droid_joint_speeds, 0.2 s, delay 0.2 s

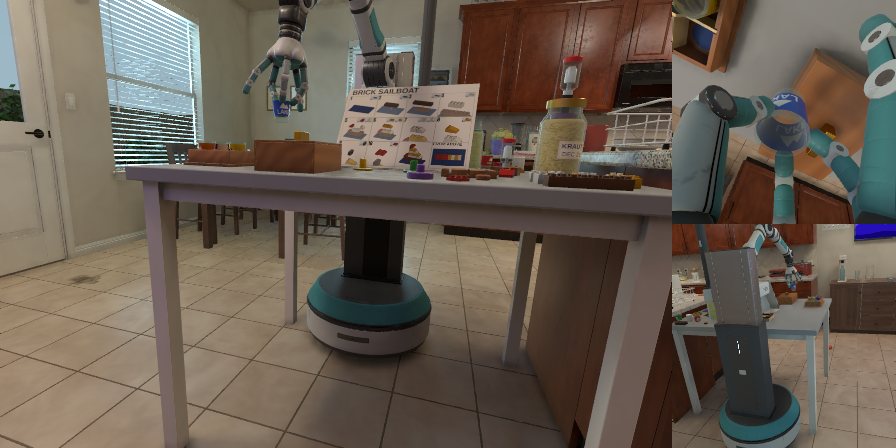R joints 10 42 80 -5 50 -70, 706 -130 1023, 10 -9 -99, 45 89 -4, 41, tips 0 -27 147, 89 -29 145, 16 23 146, -18 25 146, -92 -30 144. Torso joints 759. Base. Camera 1585 298 888, -94 -28 -21, -30 95 3

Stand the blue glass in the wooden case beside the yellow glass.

[0.34, 0.44, -0.61, 0.08, 0.15, -0.42, 0.83, 0.000, 0.000, 0.000, 0.000, 0.000, 0.000, 0.000, 0.000, 0.000, 0.000, 0.000, 0.000, 0.000, 0.000, 0.000, 0.000, 0.000, 0.000, 0.00]
